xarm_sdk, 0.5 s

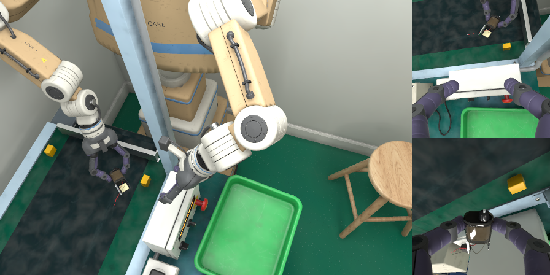R 437 4 874, 35 34 -88, -79 61 -8, 28, tips 0 -26 145, 0 19 146. L 471 210 1060, 10 -50 -86, -99 5 -14, 56, tips 0 37 146, 0 -36 147. Camera 694 396 1780, -43 -18 -88, -32 95 -4
right.set_servo_cartesian([437.2, 4.1, 873.6, -174.9, 28.5, -125.3])
right.set_gripper_position(186)
right.move_thumb(0.0, -25.6, 145.5)
right.move_index(0.0, 18.6, 146.1)
left.set_servo_cartesian([470.6, 210.3, 1059.8, -170.8, -29.2, -97.3])
left.set_gripper_position(376)
left.move_thumb(0.0, 36.6, 145.6)
left.move_index(0.0, -35.8, 146.9)

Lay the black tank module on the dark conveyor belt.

right.set_servo_cartesian([414.6, -53.1, 802.3, -178.5, 24.2, -145.4])
right.set_gripper_position(86)
right.move_thumb(0.0, -4.4, 137.7)
right.move_index(0.0, -11.9, 131.3)
left.set_servo_cartesian([470.4, 209.7, 1060.2, -170.8, -29.2, -97.3])
left.set_gripper_position(375)
left.move_index(0.0, -35.7, 147.0)
